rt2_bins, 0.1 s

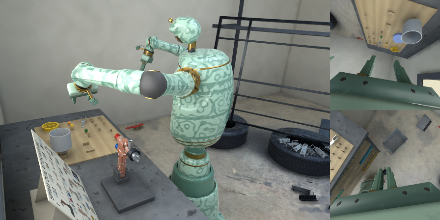R 433 -398 279, 35 0 -94, 0 -100 1, 11. L 503 334 314, 41 -58 -70, 76 64 -8, 52. Base. Camera -36 1319 708, 16 -91 -37, -98 -18 4

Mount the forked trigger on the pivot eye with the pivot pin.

0 128 128 128 128 128 128 255 128 128 128 128 128 128 135 131 122 119
